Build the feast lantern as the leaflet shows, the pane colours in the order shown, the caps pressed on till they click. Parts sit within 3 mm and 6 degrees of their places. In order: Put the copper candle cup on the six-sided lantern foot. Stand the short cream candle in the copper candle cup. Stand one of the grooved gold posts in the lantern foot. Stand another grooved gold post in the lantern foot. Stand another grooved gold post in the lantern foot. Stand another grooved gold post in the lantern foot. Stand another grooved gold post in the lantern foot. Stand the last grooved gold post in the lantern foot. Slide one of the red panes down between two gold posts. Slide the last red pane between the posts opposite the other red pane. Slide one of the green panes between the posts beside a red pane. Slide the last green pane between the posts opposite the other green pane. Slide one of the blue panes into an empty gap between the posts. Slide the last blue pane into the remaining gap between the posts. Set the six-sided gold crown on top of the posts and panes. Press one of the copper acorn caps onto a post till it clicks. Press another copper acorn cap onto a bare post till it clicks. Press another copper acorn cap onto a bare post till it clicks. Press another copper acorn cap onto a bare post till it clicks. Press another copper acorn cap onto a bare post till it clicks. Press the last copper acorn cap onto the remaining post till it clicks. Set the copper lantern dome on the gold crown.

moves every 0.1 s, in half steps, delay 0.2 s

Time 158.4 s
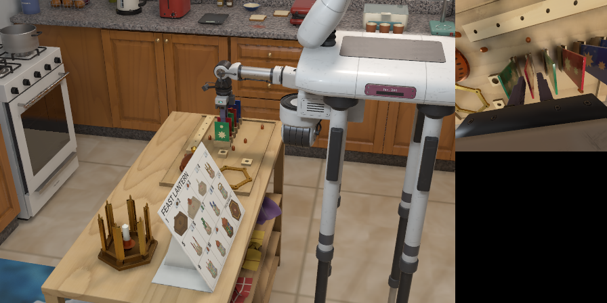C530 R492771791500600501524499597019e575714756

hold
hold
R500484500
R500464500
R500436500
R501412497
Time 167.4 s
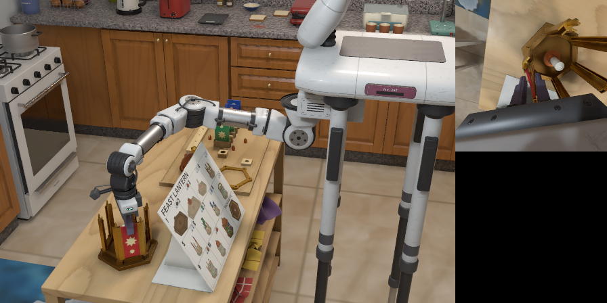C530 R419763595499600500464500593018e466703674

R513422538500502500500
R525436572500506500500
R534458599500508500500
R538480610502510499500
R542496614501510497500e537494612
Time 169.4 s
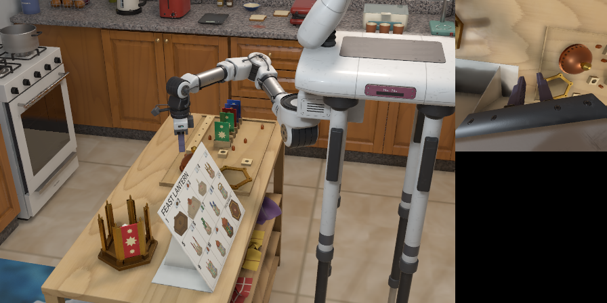C530 R454748695499600500491500600024e526695751

R539508612502508499500
R537508612500508500500
R540510613500510500500
R540508613502510499500
R539508612502510499500
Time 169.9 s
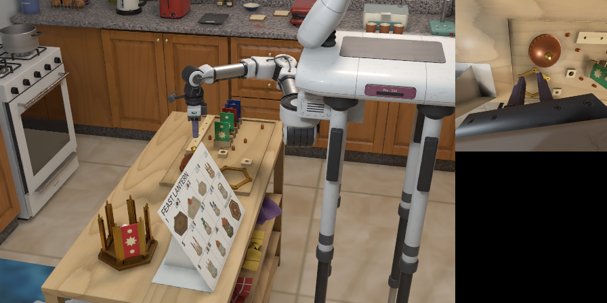C530 R465750725499600499499501600024e551700757

R539508612500510500500
R540508613500508500500
R540508613502508499500
R540510613502510499500
R540510613502510499500
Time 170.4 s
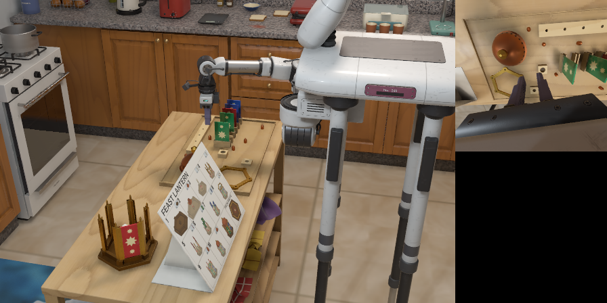C530 R477752756499600499508501600024e567704757

R540508613500508500500e517518500
R537510612500508500500
R537514612502510499500
R537516612502510499500
R535520602503508501500
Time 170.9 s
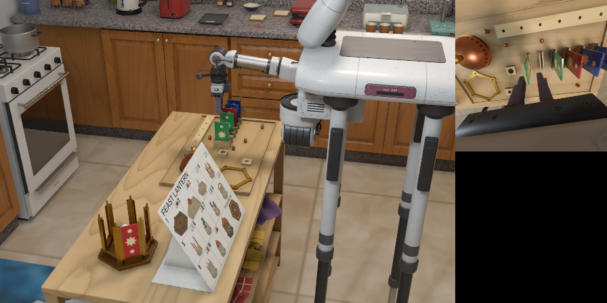C530 R488755787500600499517501599024e572707756

R528526586503506501500
R517528558502504499500
R507526532
R501516513
R500506504
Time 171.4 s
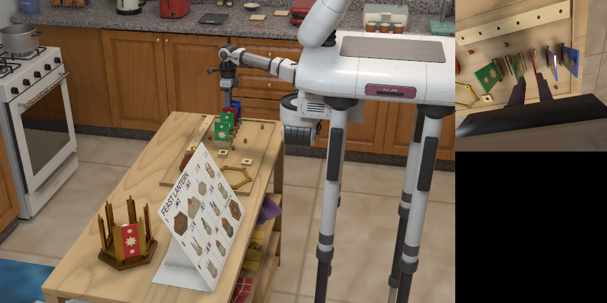C530 R497761811500600499523501597024e569711757

hold
R499500498500502500500
hold
hold
hold
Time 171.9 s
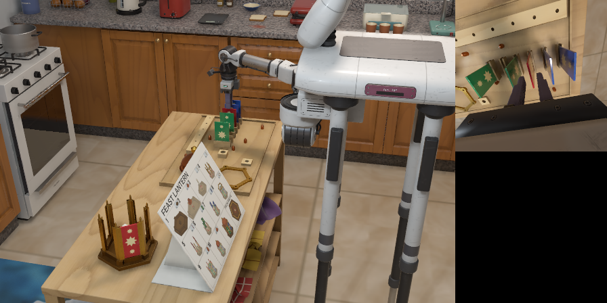C530 R497763812500600500524500597024e569712757

R501514502
R501530502503500501500
R501538502
R500534500
R500522500
hold
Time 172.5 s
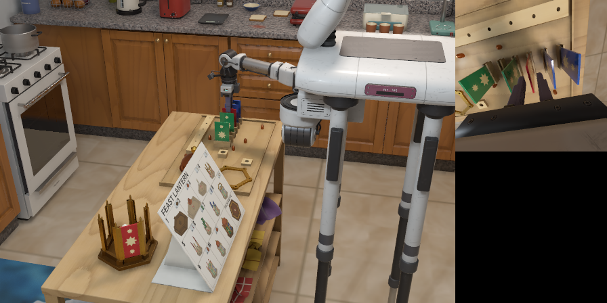C530 R497768813500600501524499597024e569714758

hold
R500498500500502500476
hold
hold
hold
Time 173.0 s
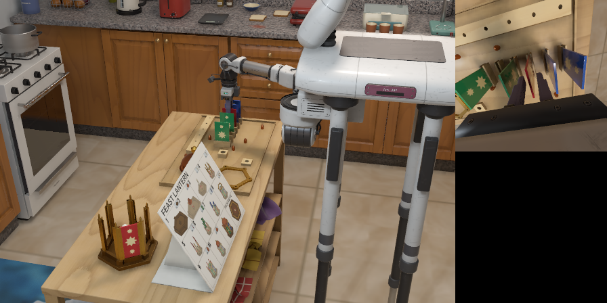C530 R497771813500600501525499597024e570715758

hold
hold
hold
hold
R499486498
R500466500
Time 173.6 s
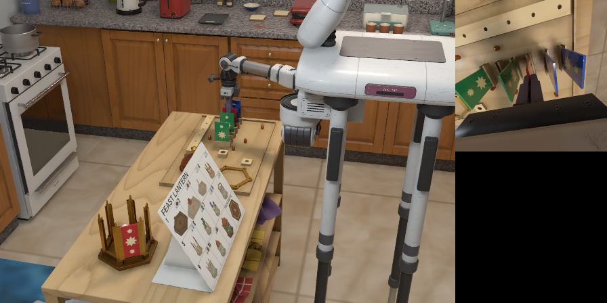C530 R497771813500600501525499597003e570715758

R500436500
R499412498
R495394489500498500500
R490392476499496498500
R476402452499494498500
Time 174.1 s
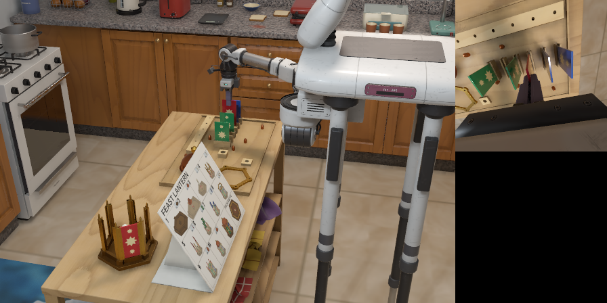C530 R497758813500600501525499597003e569709757

R463422426500494500500
R456450408500492500500
R453474396497490499500
R449488391497490499500
R448494389498490501500
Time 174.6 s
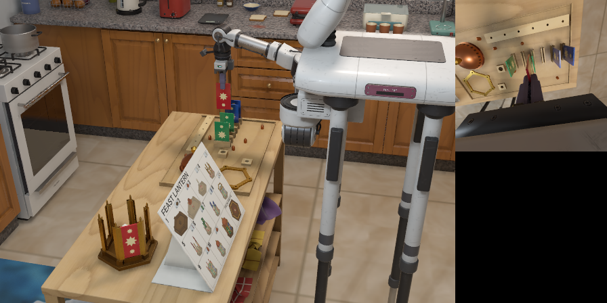C530 R490735797500600502520499598003e568697755

R448494389498490501500e479498502
R449492391498490501500
R447494392500488500500
R447494392500488500500
R449492391498490501500
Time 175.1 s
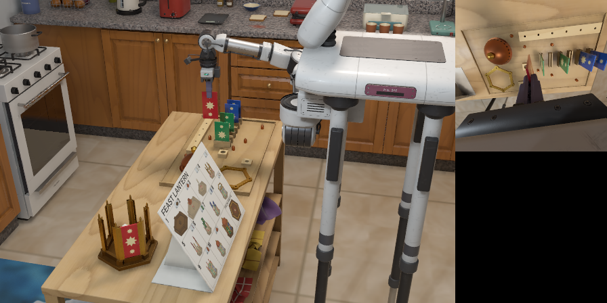C530 R476732768500600501510499599003e563694755

R449492391498490501500
R449494391498490501500
R448492389498490501500
R447492392500490500500
R447492392500488500500
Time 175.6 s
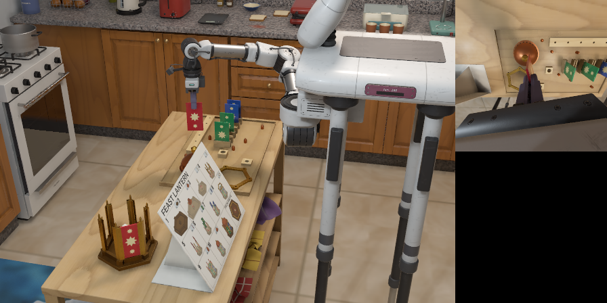C530 R462730739500600501500499600003e549690754

R448492394500490500500
R450492393498490501500
R449494391498490501500
R447494392500490500500
R447492392500490500500
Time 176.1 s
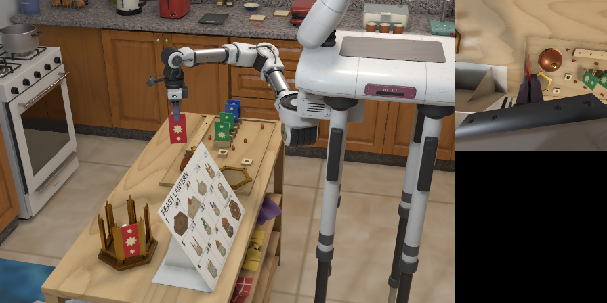C530 R447728709500600500491500600003e528685748

R449492391498488501500
R450492393499488503500
R448492394501490502500
R447492392500490500500
R446492390498490501500
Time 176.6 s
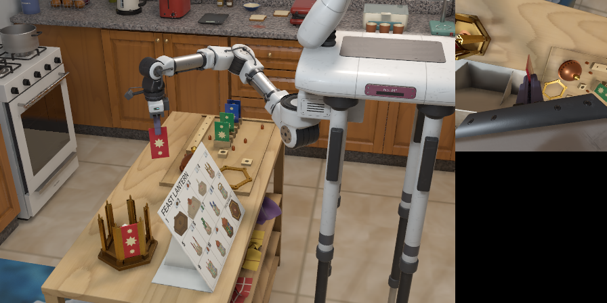C530 R433726680500600500481500598003e505682734

R447494392499490503500
R447494392501490502500
R449494391500490500500
R448496394498490501500
R452506403499490503500
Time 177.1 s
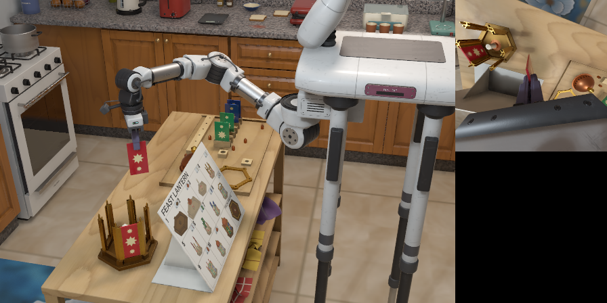C530 R419724650500600500472500596003e484681711

R460516417501492502500
R473524444501494502500
R485526474
R493518494
R497506499498500501500
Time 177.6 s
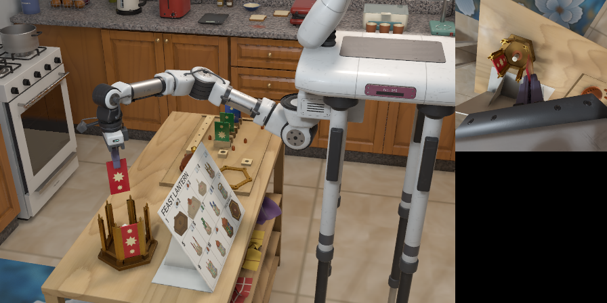C530 R408727626500600500464500593003e473685687

R500500500
hold
hold
hold
hold
hold
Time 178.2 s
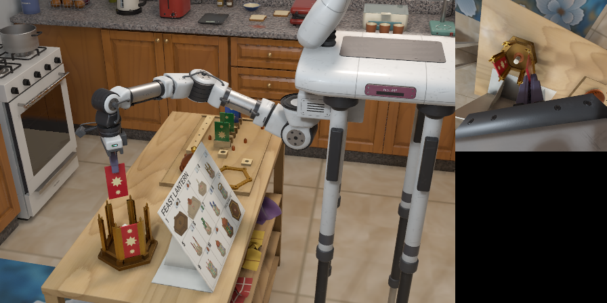C530 R407729625499600499464500593003e472686687

hold
R498508501
R499516503501498502500
R501520502
R501520502
R500516500
R500514500
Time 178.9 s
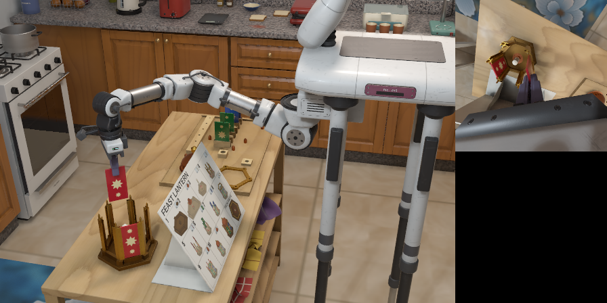C530 R407732626498600500463500593003e472687688

R500512500
R500510500
R500506500
hold
hold
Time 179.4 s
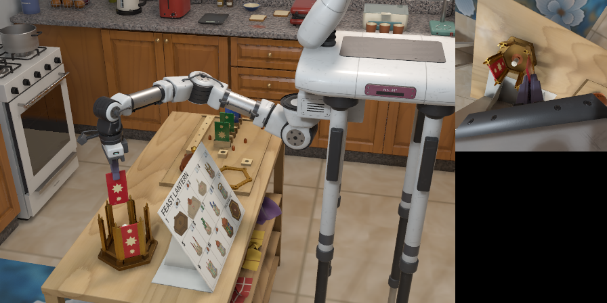C530 R407736626498600500463500593003e472689689

hold
R500514500
R500530500
R500550500
R500564500
R500572500
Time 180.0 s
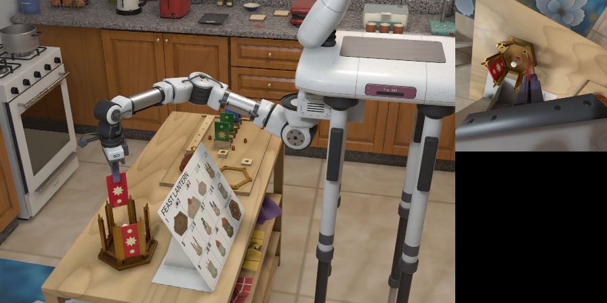C530 R407739626498600500463500593003e472690690

R502572499
R500568500
R500562500
R500546500
R501528497
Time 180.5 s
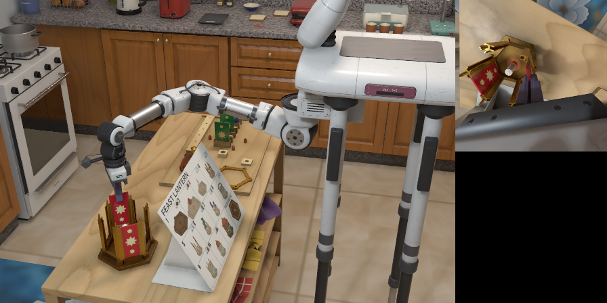C530 R407757626498600500463499593003e470698692

R502512499
hold
hold
R500502500499500498515
hold
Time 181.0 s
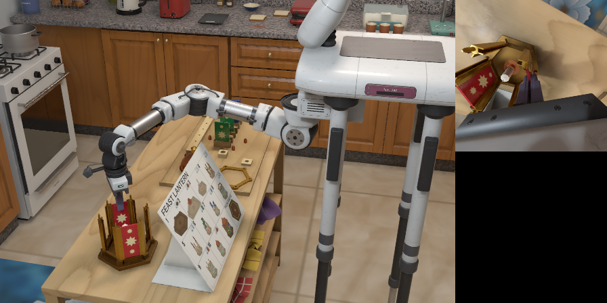C530 R407764626498600500463499593003e469701693

hold
hold
hold
hold
hold
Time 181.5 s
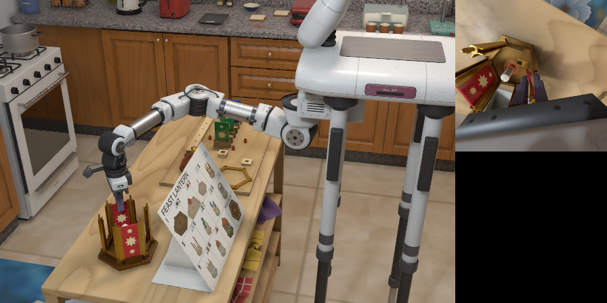C530 R407764626499600500463500593018e469702693

hold
R498484501
R498466501
R501440502
R505420507500500500506
R517422532503504501500
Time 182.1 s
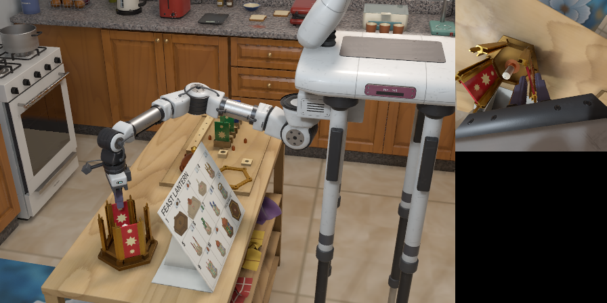C530 R407760626499600500463500593018e469700692

R531438561500508500500
R543462584500510500500
R549480594499510498500
R552494595499512498500e553492593
R552502595499512498500e559498591
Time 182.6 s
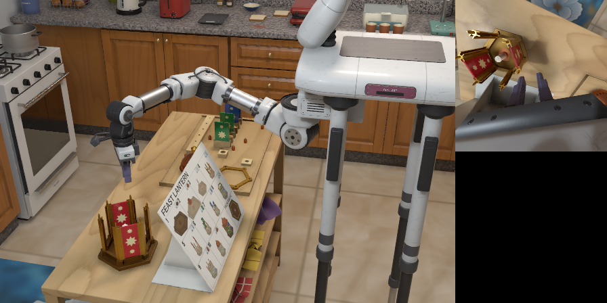C530 R415743640498600500468499595024e476690703

R553508597501512497500e563498585
R553512597501512497500
R552512595499510498500
R550510596500510500500
R550510596500512500500
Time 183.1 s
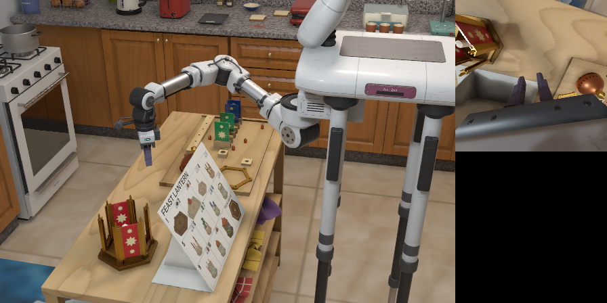C530 R429745666499600500479500598024e492688727

R552510595499512498500
R552510595499512498500
R550510596501512497500
R549510594502510499500
R551510594500510500500
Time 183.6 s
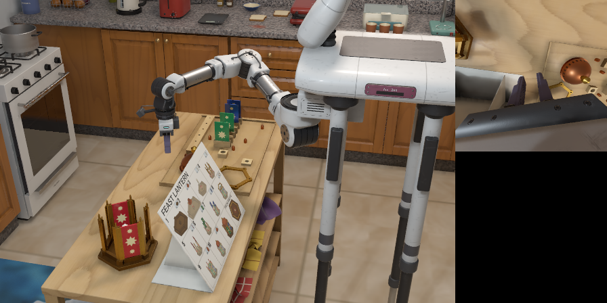C530 R442747692499600500489500599024e514689744

R552510595499512498500
R550510596499512498500
R549510594502510499500
R549510594502510499500
R550510596500512500500
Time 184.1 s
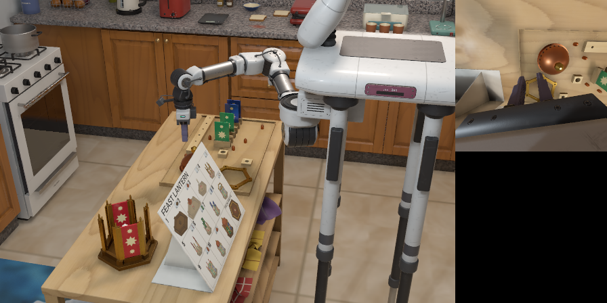C530 R456750718499600499500501600024e538692753

R550510596500512500500
R550510596500512500500
R549510594502512499500
R549512594501510497500
R549512594499510498500
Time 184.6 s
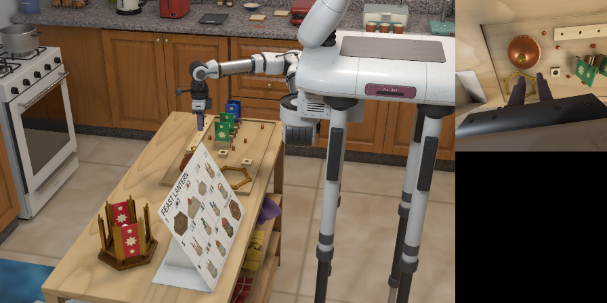C530 R470753744499600500510500599024e559695756

R550514596500512500500
R549518594500512500500e542524498
R544524588500510500500
R539528575502508499500
R526528552502506499500
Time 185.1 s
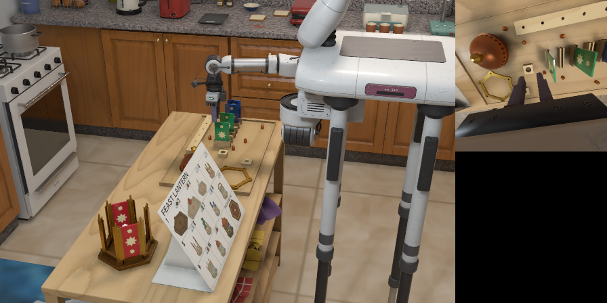C530 R484757769500600499520501598024e572700755

R514526529
R506516510
hold
R500500500
hold
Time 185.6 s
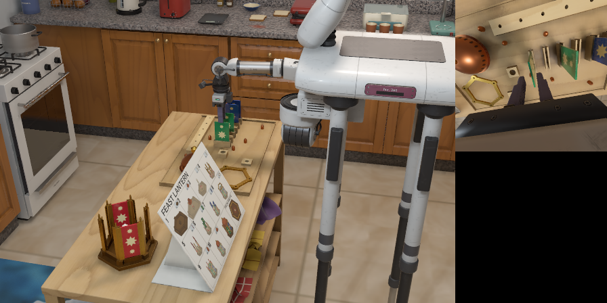C530 R489763779500600500524500597024e576704755

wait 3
R498514505
R497528510502502499500
R499536507
R501536502
R500522500
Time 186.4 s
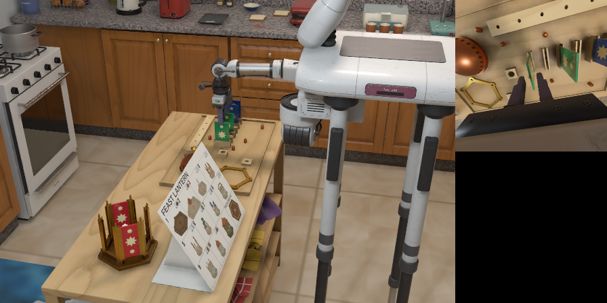C530 R489766780500600501524499597024e576705755

hold
hold
R502500499501500502476
hold
R500500500500500500500
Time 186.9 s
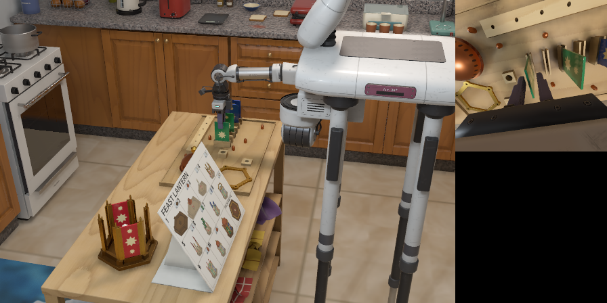C530 R489771780500600501525499597024e575707756

hold
hold
hold
hold
hold
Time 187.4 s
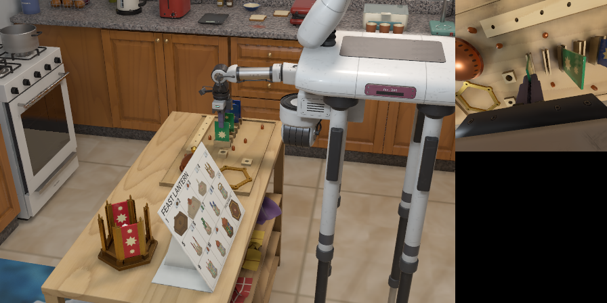C530 R489771780500600501525499597003e576708756

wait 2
R500484500
R500466500
R500440500
R498420496
R488414475500506500500
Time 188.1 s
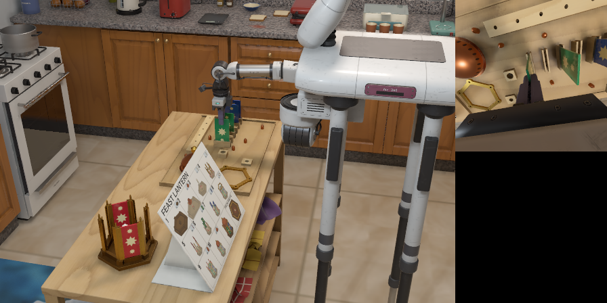C530 R489766780500600501525499597003e576706755

R473422450499512498500
R461440430499518498500
R455456417500522500500
R452470409500522500500
R451478407500522500500
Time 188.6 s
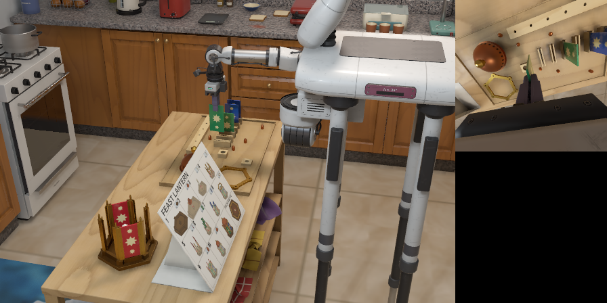C530 R482746769500600501535499594003e572694754

R451484407498524501500
R450486408498524501500e445484499
R450486408500524500500e439506505
R449486406500524500500e434506503
R449488406498524501500
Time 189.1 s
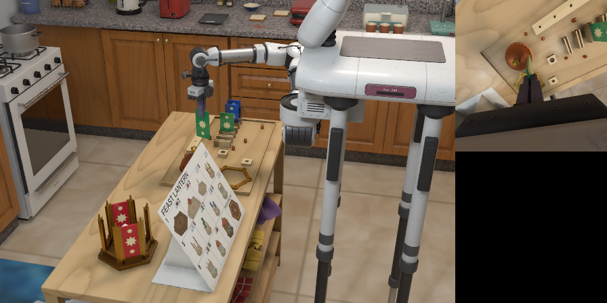C530 R469741744500600501554499584003e560687753

R449486406498524501500e426494493
R450486408500524500500e422504493
R450488408500522500500e420496485
R450488408500522500500e421486476
R449486406501524502500e415502476
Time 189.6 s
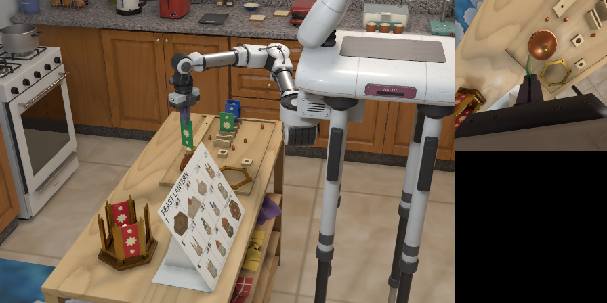C530 R455737718500600501572500570003e541687752

R449486406501524502500e413506473
R449488406498524501500
R450488408498524501500
R449486406500524500500e416506454
R449486406500524500500e414512449
